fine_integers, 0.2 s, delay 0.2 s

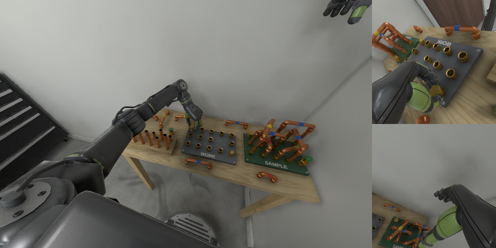R 551 -181 522, 0 0 -100, 100 -4 0, 96, tips 15 -12 123, 21 106 124, 4 106 125, -13 107 122, -28 104 102. L 550 140 35, 0 0 -100, 36 93 0, 18, tips 17 -29 124, 24 -61 125, 6 -63 125, -10 -42 57, -22 -41 51. Base. Camera 99 26 557, 64 22 -74, 32 -95 0
55084,-18081,52219,-22616,-21793,82,9600,1496,-1203,12307,2111,10564,12424,395,10633,12532,-1254,10668,12163,-2815,10436,10223,54985,14023,3540,-5742,-30851,4,1792,1734,-2905,12401,2388,-6115,12493,566,-6279,12501,-1032,-4182,5672,-2164,-4113,5122,0,0,0

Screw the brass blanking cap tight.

55128,-18114,52205,-22616,-21791,88,9600,1492,-1200,12307,2113,10562,12425,393,10631,12533,-1256,10666,12164,-2816,10434,10224,55031,14006,3516,-5742,-30867,-25,322,1502,-5696,11354,2160,-4830,12033,532,-4779,11802,-1060,-4184,5677,-2110,-4087,5128,-5,2,3
